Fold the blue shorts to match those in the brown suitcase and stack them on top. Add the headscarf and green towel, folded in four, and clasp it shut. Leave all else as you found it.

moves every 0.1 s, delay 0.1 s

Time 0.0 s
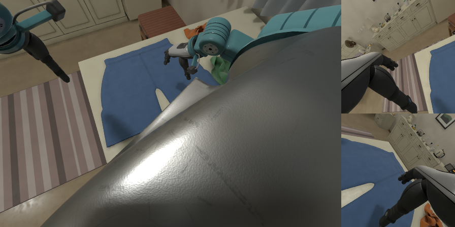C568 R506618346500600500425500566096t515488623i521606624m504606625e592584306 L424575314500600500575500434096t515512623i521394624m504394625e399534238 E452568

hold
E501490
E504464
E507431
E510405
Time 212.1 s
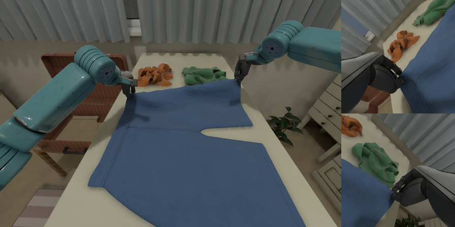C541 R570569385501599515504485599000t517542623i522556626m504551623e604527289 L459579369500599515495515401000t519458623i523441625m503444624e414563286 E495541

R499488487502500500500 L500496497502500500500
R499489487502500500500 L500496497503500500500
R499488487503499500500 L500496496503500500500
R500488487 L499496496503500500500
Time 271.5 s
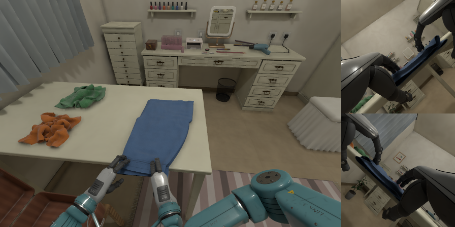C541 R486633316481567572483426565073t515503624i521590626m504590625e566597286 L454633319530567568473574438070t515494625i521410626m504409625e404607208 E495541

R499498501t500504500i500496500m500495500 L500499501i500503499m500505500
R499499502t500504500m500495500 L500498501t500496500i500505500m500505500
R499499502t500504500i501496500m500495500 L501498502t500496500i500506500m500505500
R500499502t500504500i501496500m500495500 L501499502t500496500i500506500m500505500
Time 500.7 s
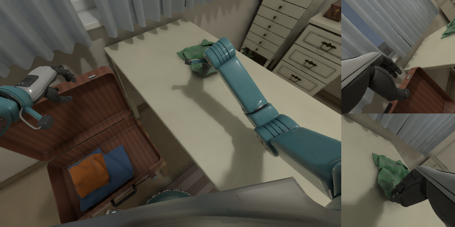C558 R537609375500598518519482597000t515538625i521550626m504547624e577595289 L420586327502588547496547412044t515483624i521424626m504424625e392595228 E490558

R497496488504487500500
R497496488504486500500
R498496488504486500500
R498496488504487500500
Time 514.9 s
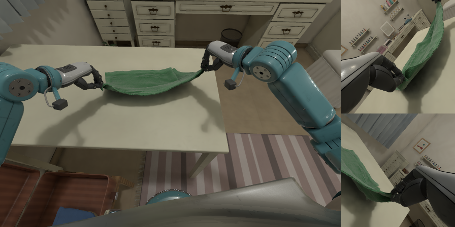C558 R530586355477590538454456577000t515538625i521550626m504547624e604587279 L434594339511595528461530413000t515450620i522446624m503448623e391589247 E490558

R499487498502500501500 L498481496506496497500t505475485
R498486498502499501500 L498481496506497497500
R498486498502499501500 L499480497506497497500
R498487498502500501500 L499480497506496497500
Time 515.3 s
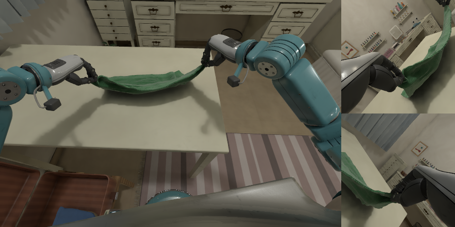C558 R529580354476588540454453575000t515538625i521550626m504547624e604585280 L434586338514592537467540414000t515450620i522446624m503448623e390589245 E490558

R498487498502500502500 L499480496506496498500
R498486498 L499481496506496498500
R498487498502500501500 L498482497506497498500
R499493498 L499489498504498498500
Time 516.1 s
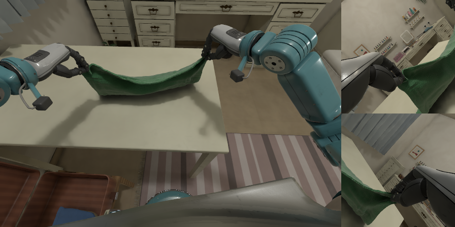C558 R528574353474587543455450574000t515538625i521550626m504547624e604584282 L433576336515587548474550417000t515450620i522446624m503448623e390589243 E490558

hold
R500496500e501496500 L500496500e500496500
R500489499e500489499 L500489499e498487499
R500481499e500482497 L500481499e496477497
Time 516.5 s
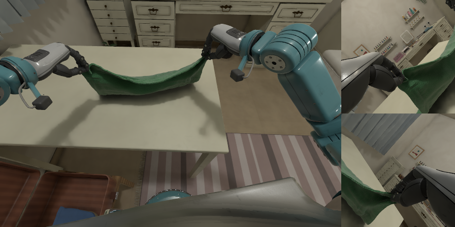C558 R528573353474587543455450574000t515538625i521550626m504547624e604584282 L433575337515587548474550417000t515450620i522446624m503448623e390589244 E490558

R500476499e499477497 L500476499e496472497
R500472500e499474499 L500472499e497470499
R500474500e499475499 L500474500e498472499
R500478500e499478497 L500478500e499474497
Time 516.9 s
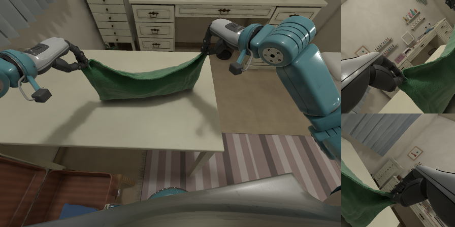C558 R528571357474587543455450574000t515538625i521550626m504547624e602583286 L432574340515587548474550417000t515450620i522446624m503448623e388586247 E490558

R500479500e499479496 L500480500e499476496
R500479500e499479496 L500480500e500476497
R500481500e499479496 L500480500e500476497
R500482501e499479496 L500481501e500476497
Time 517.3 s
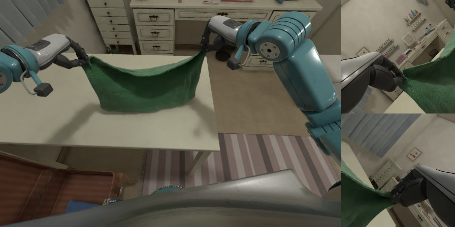C558 R527572360474587543455450574000t515538625i521550626m504547624e601583288 L432574344515587548474550417000t515450620i522446624m503448623e387584249 E490558

R500483501e499480496 L500483501e500477496
R500487501e499482494 L500487500e500479494
L500495500e500488496
hold
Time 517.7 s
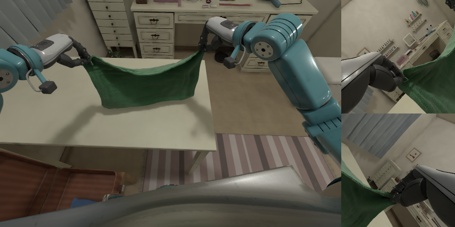C558 R527574363474587543455450574000t515538625i521550626m504547624e600583289 L431577347515587548474550417000t515450620i522446624m503448623e386584250 E490558

L500501501
hold
hold
hold
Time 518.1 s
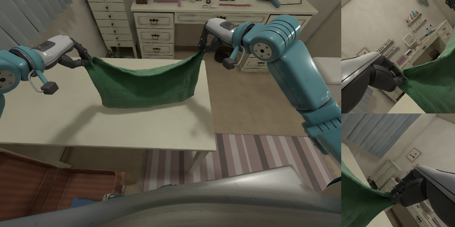C558 R527574363474587543455450574000t515538625i521550626m504547624e600583289 L431577347515587547474550417000t515450620i522446624m503448623e386584250 E490558

R500500500
hold
hold
hold
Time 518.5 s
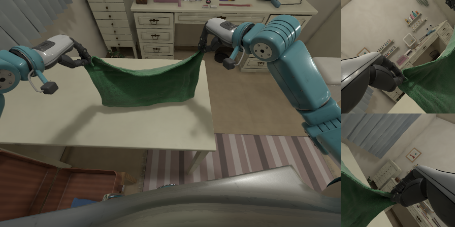C558 R527574363474587543455450574000t515538625i521550626m504547624e600583289 L431577347515587548474550417000t515450620i522446624m503448623e386584250 E490558

hold
hold
hold
hold
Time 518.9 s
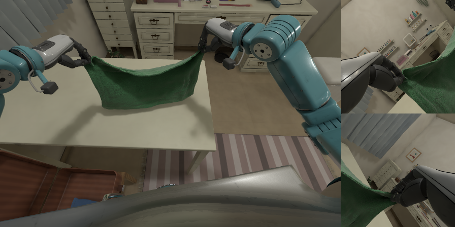C558 R527574363474587543455450574000t515538625i521550626m504547624e600583289 L431577347515587548474550417000t515450620i522446624m503448623e386584250 E490558

hold
hold
hold
hold
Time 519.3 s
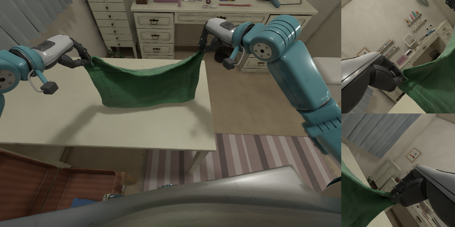C558 R527574363474587543455450574000t515538625i521550626m504547624e600583289 L431577347515587548474550417000t515450620i522446624m503448623e386584250 E490558

hold
hold
hold
hold
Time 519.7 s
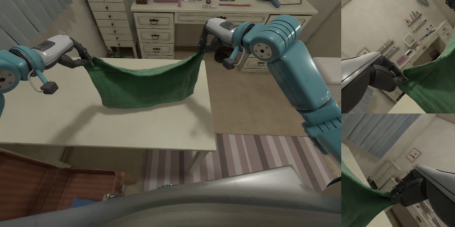C558 R527574363474587543455450574000t515538625i521550626m504547624e600583289 L432577347515587548474550417000t515450620i522446624m503448623e386584250 E490558

hold
hold
hold
hold
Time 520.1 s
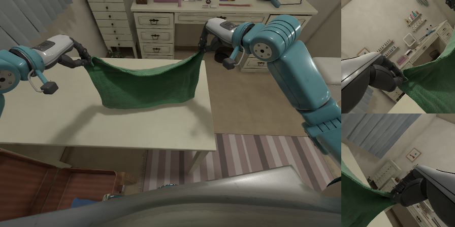C558 R527574363474587543455450574000t515538625i521550626m504547624e600583289 L432577347515587548474550417000t515450620i522446624m503448623e386584250 E490558

hold
hold
hold
hold
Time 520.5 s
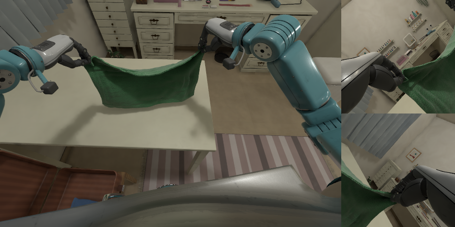C558 R527574363474587543455450574000t515538625i521550626m504547624e600583289 L432577347515587548474550417000t515450620i522446624m503448623e386584250 E490558

hold
hold
hold
hold
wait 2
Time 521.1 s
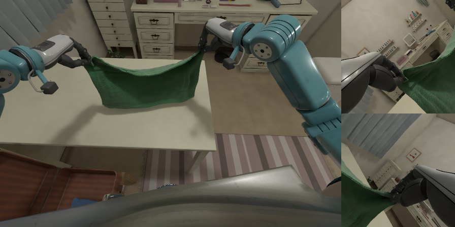C558 R527574363474587543455450574000t515538625i521550626m504547624e600583289 L432577347515587548474550417000t515450620i522446624m503448623e386584250 E490558

hold
hold
hold
hold
hold
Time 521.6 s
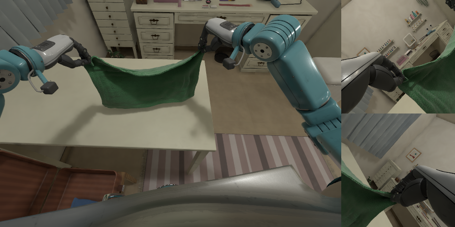C558 R527574363474587543455450574000t515538625i521550626m504547624e600583289 L432577347515587548474550417000t515450620i522446624m503448623e386584250 E490558

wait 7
B493500496
B481501489
B467502481
B455502474
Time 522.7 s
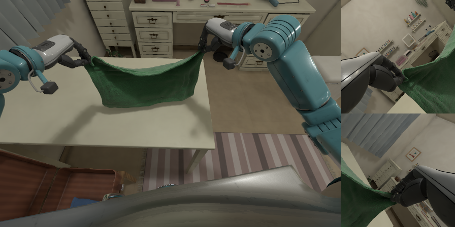C558 R527575363474587542455450574000t515538625i521550626m504547624e601583284 L432577346515587547474549417000t515450620i522446624m503448623e387584248 E490558

B446503469
B442504466
B442504466
B446503468
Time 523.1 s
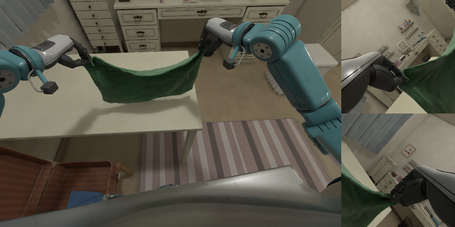C558 R527574363474587543455450574000t515538625i521550626m504547624e601583284 L431577347515587548474550417000t515450620i522446624m503448623e387584249 E490558

B453503473
B464502479
B478501486
B492500494
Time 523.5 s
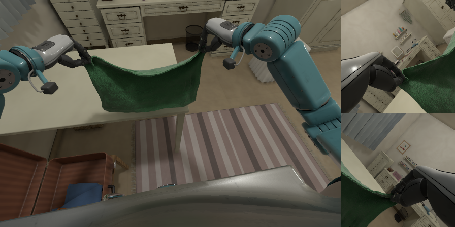C558 R526574363474586543455450574000t515538625i521550626m504547624e600584289 L431576347515587548474550417000t515450620i522446624m503448623e386584251 E490558

hold
hold
hold
hold
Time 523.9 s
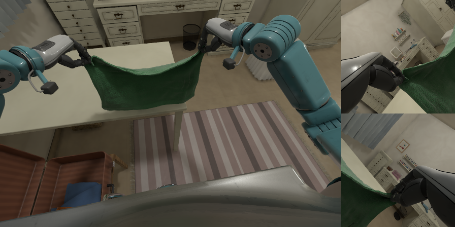C558 R527575363474587543455450574000t515538625i521550626m504547624e600583288 L432577347515587547474550417000t515450620i522446624m503448623e387584250 E490558

hold
hold
hold
hold
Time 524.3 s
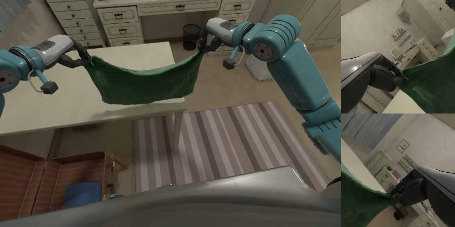C558 R527574363474587543455450574000t515538625i521550626m504547624e600583288 L432577347515587548474550417000t515450620i522446624m503448623e386584250 E490558

hold
R500500499 L500500499
R501500495 L500500495
R502500491 L501501490
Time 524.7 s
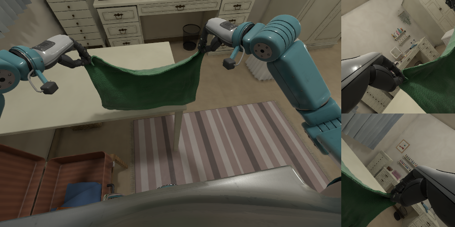C558 R527574363474587543455450574000t515538625i521550626m504547624e601583288 L432577346515587548474550417000t515450620i522446624m503448623e386584249 E490558

R502500489499500499500 L501501488499500500500
R502500488 L501501488
R502500489 L501501489499500500500
R502501489499499500500 L501501488
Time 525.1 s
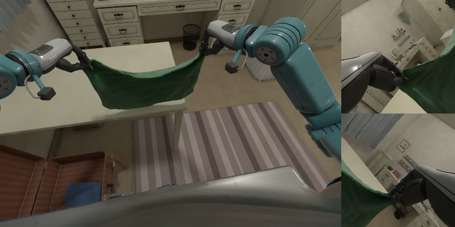C558 R527574359475587542454451574000t515538625i521550626m504547624e602583287 L432577342515587547474549417000t515450620i522446624m503448623e385584247 E490558

R502501488 L501501488499500501500
R502500488499500500500 L501501488
R502500489499500499500 L501501488499500500500
R502500489 L500501488
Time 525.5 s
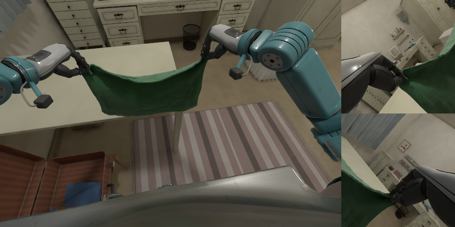C558 R528575354474588541454452574000t515538625i521550626m504547624e605583284 L432577337514588546474548416000t515450620i522446624m503448623e384584243 E490558

R502500489499500500500 L500501488499500500500
R502500489499500500500 L501501489
R501500493 L501501493
hold
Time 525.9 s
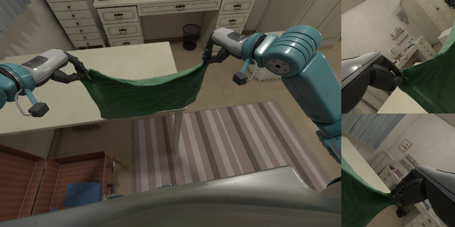C558 R529575348475588540453453575000t515538625i521550626m504547624e607583282 L433578331514588545474547416000t515450620i522446624m503448623e382584239 E490558

hold
hold
R500500500
hold
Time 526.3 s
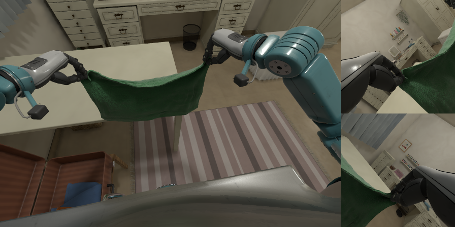C558 R529575348475588540453453575000t515538625i521550626m504547624e607583282 L433578331514588545474547416000t515450620i522446624m503448623e382584239 E490558

hold
hold
hold
hold
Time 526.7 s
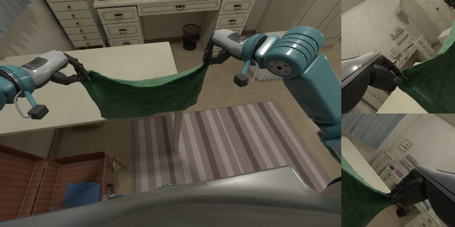C558 R529575348475588540453453575000t515538625i521550626m504547624e607583282 L433578331514588545474547416000t515450620i522446624m503448623e382584239 E490558

hold
hold
hold
hold
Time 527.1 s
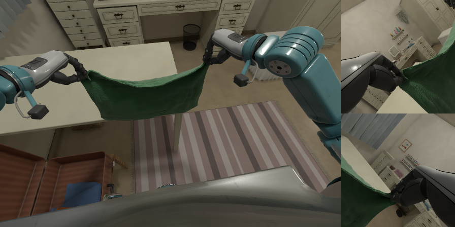C558 R529575348475588540453453575000t515538625i521550626m504547624e607583282 L433578331514588545474547416000t515450620i522446624m503448623e382584239 E490558

hold
hold
hold
hold
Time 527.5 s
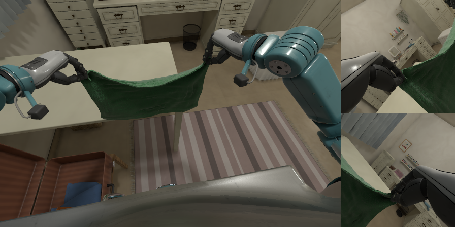C558 R529575348475588540453453575000t515538625i521550626m504547624e607583282 L433578331514588545474547416000t515450620i522446624m503448623e382584239 E490558

hold
hold
hold
hold
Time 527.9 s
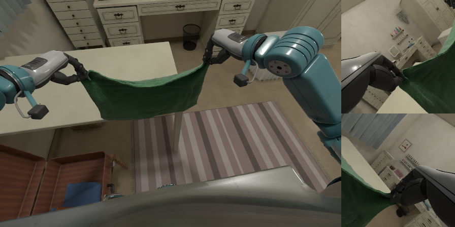C558 R529575348475588540453453575000t515538625i521550626m504547624e607583282 L433578331514588545474547416000t515450620i522446624m503448623e382584239 E490558

hold
hold
hold
hold
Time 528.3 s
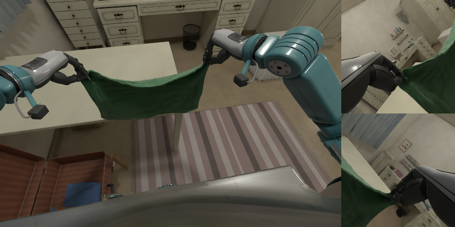C558 R529575348475588540453453575000t515538625i521550626m504547624e607583282 L433578331514588545474547416000t515450620i522446624m503448623e382584239 E490558

hold
hold
hold
hold
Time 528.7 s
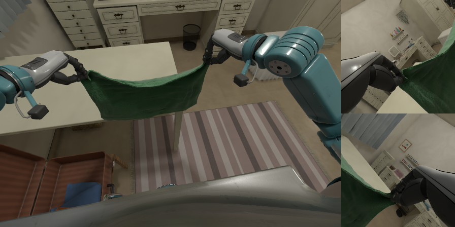C558 R529575348475588540453453575000t515538625i521550626m504547624e607583282 L433578331514588545474547416000t515450620i522446624m503448623e382584239 E490558

hold
hold
hold
hold
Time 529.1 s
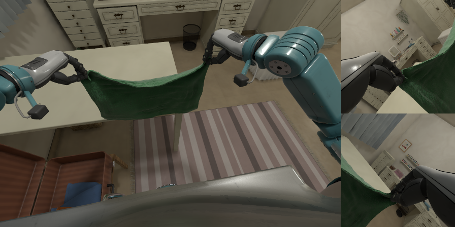C558 R529575348475588540453453575000t515538625i521550626m504547624e607583282 L433578331514588545474547416000t515450620i522446624m503448623e382584239 E490558

hold
hold
hold
hold
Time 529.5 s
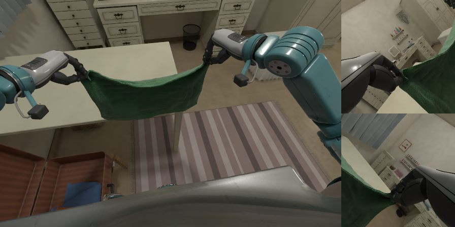C558 R529575348475588540453453575000t515538625i521550626m504547624e607583282 L433578331514588545474547416000t515450620i522446624m503448623e382584239 E490558

hold
hold
hold
hold
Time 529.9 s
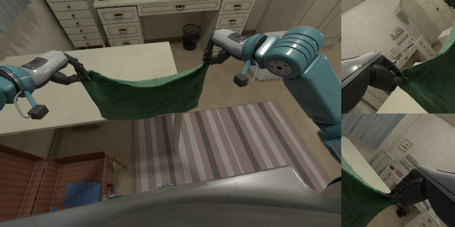C558 R529575348475588540453453575000t515538625i521550626m504547624e607583282 L433578331514588545474547416000t515450620i522446624m503448623e382584239 E490558

hold
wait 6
R501498496499499499500 L500499496498500501500
R502497492497498498500 L501497493497501502500
R502496490497497498500 L502496491496502502500
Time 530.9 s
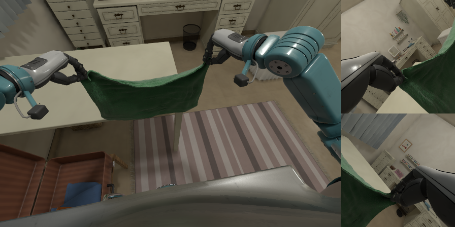C558 R529575348475589539452454575000t515538625i521550626m504547624e607582282 L433578330514589544474546415000t515450620i522446624m503448623e382583239 E490558

R502497491497497498500 L502496491496502501500
R502497491496497498500 L501497491496502501500
R502496491496498497500 L501496491497502501500
R501496491497498497500 L501496491496502501500
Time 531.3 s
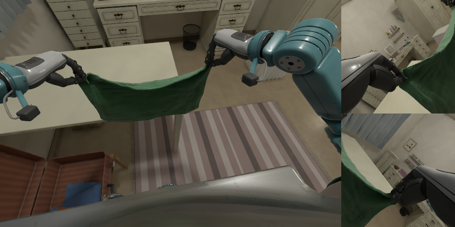C558 R530573343476591534448459575000t515538625i521550626m504547624e609579283 L433577327513591539470541414000t515450620i522446624m503448623e380580240 E490558

R501497490497497498500 L501497491496502501500
R502497490497497498500 L501497491496502501500
R502497491497497498500 L502496492497501501500
R501497495 L501498495498501501500
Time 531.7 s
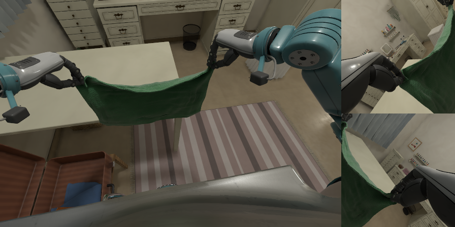C558 R531572339479593529444464574000t515538625i521550626m504547624e611576284 L434575322512593533467536412000t515450620i522446624m503448623e378577240 E490558

hold
R500500500499500500500
hold
hold
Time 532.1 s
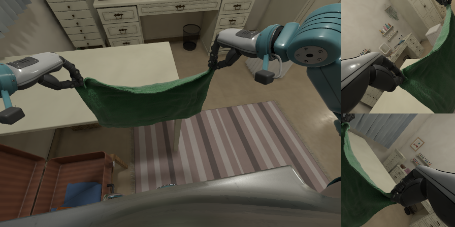C558 R531571338479594527442466574000t515538625i521550626m504547624e611575284 L434575321512594532466534412000t515450620i522446624m503448623e377576240 E490558

hold
hold
hold
hold
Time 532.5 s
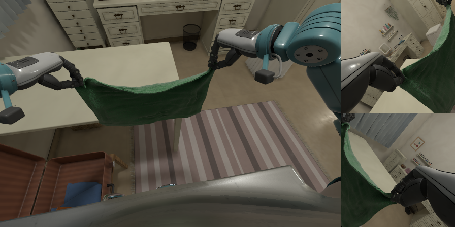C558 R531571338479594526442466574000t515538625i521550626m504547624e611575284 L434575321512594532466534412000t515450620i522446624m503448623e377576240 E490558

hold
hold
hold
hold
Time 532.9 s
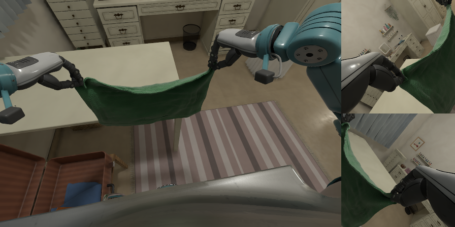C558 R531571338479594526442466574000t515538625i521550626m504547624e611575284 L434575321512594532466534412000t515450620i522446624m503448623e377576240 E490558

hold
hold
hold
hold
